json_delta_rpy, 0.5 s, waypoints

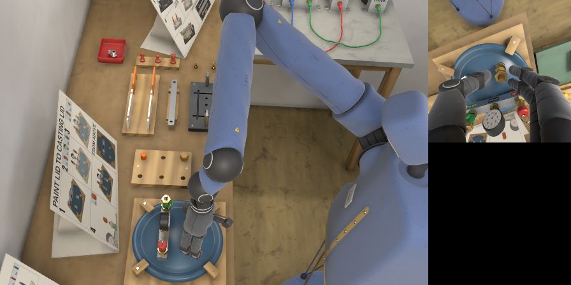R 552 130 108, 0 1 -100, 23 97 1, 35, tips 0 -29 176, 15 28 178, -15 29 178. Base. Camera 467 826 1389, 6 -63 -77, -98 -19 7

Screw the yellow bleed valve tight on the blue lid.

{"arm": {"position": {"x": 2.6, "y": 0.9, "z": -0.1}, "rotation": {"roll": -0.4, "pitch": -0.1, "yaw": 55.5}, "grip": 0.22, "thumb": {"thumb_x": 0.0, "thumb_y": 0.6, "thumb_z": 0.0}, "index": {"index_x": 0.0, "index_y": -1.0, "index_z": 0.0}, "middle": {"middle_x": 0.0, "middle_y": -1.4, "middle_z": 0.0}}}
